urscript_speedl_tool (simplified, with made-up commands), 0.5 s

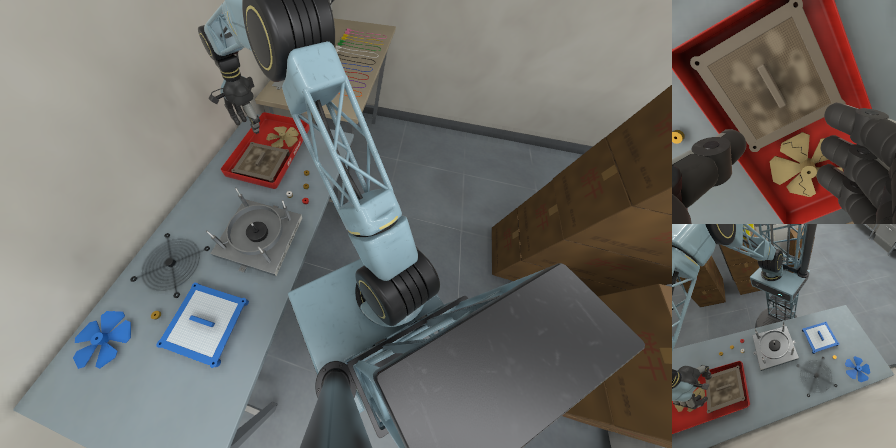R -352 587 803, -3 100 3, -68 -4 73, 64, tips 0 -45 176, 30 42 178, 0 43 178, -30 43 178. Camera 805, 0 87 49, 100 0 0

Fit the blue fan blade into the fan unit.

speedl(in_tool([0.269, -0.102, -0.003, -0.01, 0.01, -0.16]), a=5)
rq_move(147)
set_thumb([0.000, 0.000, 0.000])
set_index([0.000, 0.000, 0.000])
set_middle([0.000, 0.000, 0.000])
set_ring([0.000, 0.000, 0.000])
